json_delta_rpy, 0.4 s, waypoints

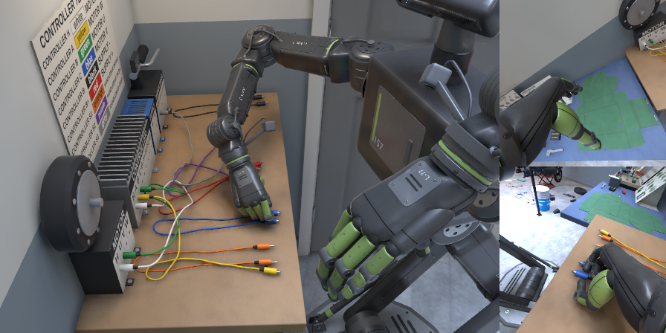R 302 -126 865, -41 9 -91, 16 99 2, 8, tips 17 30 106, 18 64 107, 6 43 74, -10 40 66, -21 39 59. L 328 334 1232, 0 0 -100, -100 0 0, 96, tips 15 12 123, 21 -106 124, 4 -106 125, -13 -107 122, -28 -104 102. Base. Camera 540 620 1634, -19 -76 -63, -96 26 -2

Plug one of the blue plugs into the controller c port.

{"right": {"position": {"x": -0.3, "y": -1.9, "z": -6.5}, "rotation": {"roll": -1.0, "pitch": 0.4, "yaw": 0.0}, "grip": 0.04, "thumb": {"thumb_x": 0.0, "thumb_y": 4.0, "thumb_z": 0.5}, "index": {"index_x": -0.8, "index_y": -2.4, "index_z": 2.0}, "middle": {"middle_x": 0.2, "middle_y": -0.2, "middle_z": -0.5}, "ring": {"ring_x": -0.1, "ring_y": 0.4, "ring_z": -0.9}, "little": {"little_x": 0.6, "little_y": 0.1, "little_z": -0.6}}, "left": {"position": {"x": 0.5, "y": -0.2, "z": 0.1}, "thumb": {"thumb_x": 0.0, "thumb_y": -0.1, "thumb_z": 0.0}, "middle": {"middle_x": 0.0, "middle_y": 0.1, "middle_z": 0.0}}, "base": {"forward": 0.1, "left": 0.0, "turn_left": 0.0}}
